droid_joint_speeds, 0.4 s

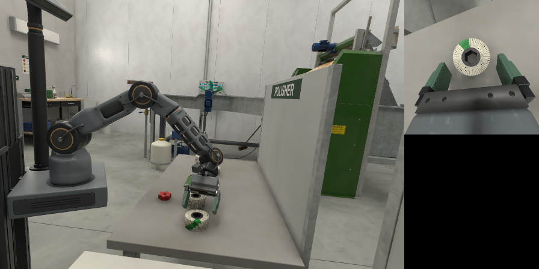R joints 23 51 86 -45 67 -45, 459 -299 813, -44 -52 -73, -77 64 0, 94. Torso joints 439. Base. Camera 142 -941 1184, 43 89 -17, 90 -42 7

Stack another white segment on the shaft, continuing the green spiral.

[0.07, 0.11, 0.01, -0.08, -0.12, 0.06, 0.00, 0.000, 0.000, 0.000, 0.000]
